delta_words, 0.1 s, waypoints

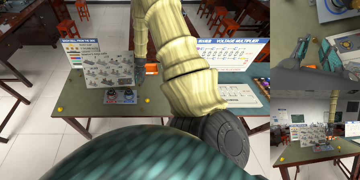R 39 778 666, 0 100 -1, -89 1 46, 36. Base. Head -38 54. Camera 833, 0 81 59, 100 0 0

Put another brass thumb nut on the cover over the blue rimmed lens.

R down 22 ccw 1 B500500500 E503499
